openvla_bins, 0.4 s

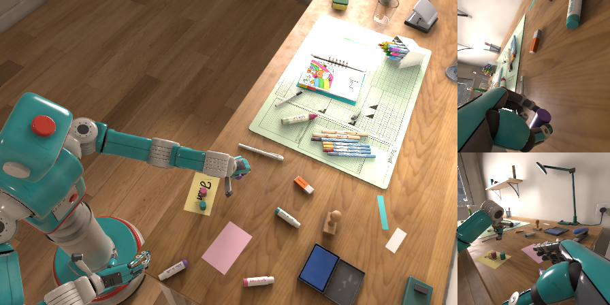R -223 228 830, 17 -44 88, 98 3 -18, 63, tips 10 -8 81, 14 69 82, 3 70 83, -8 70 80, -19 69 68. L 29 66 1045, -11 38 92, -92 32 -24, 9, tips 10 -17 82, 11 -43 82, 4 -29 47, -6 -26 42, -14 -26 38. Camera 948, 3 -55 -83

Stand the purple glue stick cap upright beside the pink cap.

128 128 128 128 128 128 255 128 128 128 128 128 128 128 128 128 128 128 128 128 128 128 127 127 126 121 130 126 0 128 129 129 128 130 129 128 128 127 128 128 127 128 128 128
